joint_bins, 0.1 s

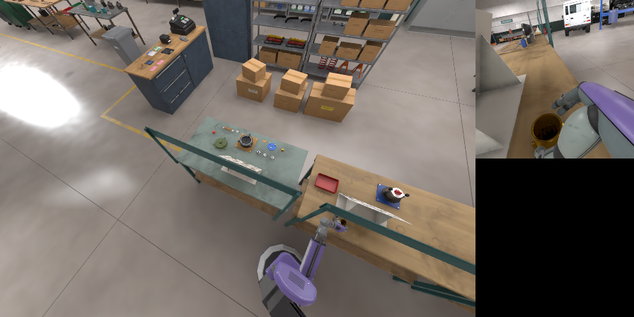R joints -22 109 34 -54 -86 126, 649 60 55, 74 -6 -67, -8 -100 0, 62, tips 15 9 122, 23 88 123, 6 86 123, -8 32 78, -18 32 70. Torso joints 359. Base. Camera -53 457 1626, 25 41 -88, 76 -65 -9

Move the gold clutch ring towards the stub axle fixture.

128 128 129 128 128 128 122 128 131 128 128 125 128 128 125 128 128 128 128 128 128 128 128 128 128 128
